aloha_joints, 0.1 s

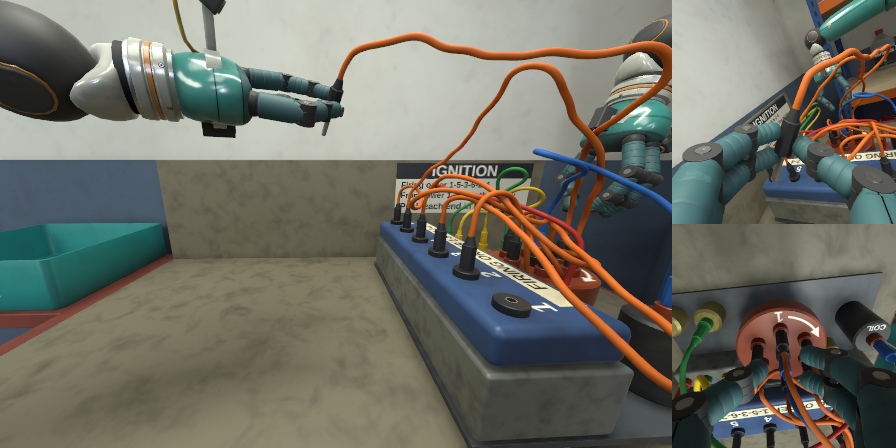R joints 103 80 -96 65 -52 87 6, 517 -421 1021, -6 32 -95, -100 6 8, 25, tips 0 -22 145, 12 21 147, -12 21 146. L joints 72 64 -57 119 41 -3 105, 495 -16 1146, 40 -92 1, -82 -36 -46, 9, tips 0 15 145, 12 -10 146, -12 -12 146. Torso joints 469. Base. Head -4 13. Camera 201 -7 1071, 97 -7 -23, -7 -100 0
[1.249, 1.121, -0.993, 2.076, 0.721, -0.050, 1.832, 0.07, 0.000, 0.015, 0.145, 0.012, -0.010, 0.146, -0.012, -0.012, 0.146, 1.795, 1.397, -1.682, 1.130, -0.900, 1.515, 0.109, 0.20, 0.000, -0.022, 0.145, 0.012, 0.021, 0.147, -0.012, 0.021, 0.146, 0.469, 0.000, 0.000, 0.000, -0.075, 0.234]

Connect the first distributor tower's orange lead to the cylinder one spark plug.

[1.249, 1.122, -0.995, 2.075, 0.722, -0.047, 1.832, 0.00, 0.000, 0.006, 0.142, 0.012, -0.003, 0.143, -0.012, -0.004, 0.143, 1.903, 1.378, -1.668, 1.075, -0.986, 1.632, 0.112, 0.20, 0.000, -0.022, 0.145, 0.012, 0.021, 0.146, -0.012, 0.020, 0.147, 0.469, 0.000, 0.000, 0.000, -0.075, 0.234]
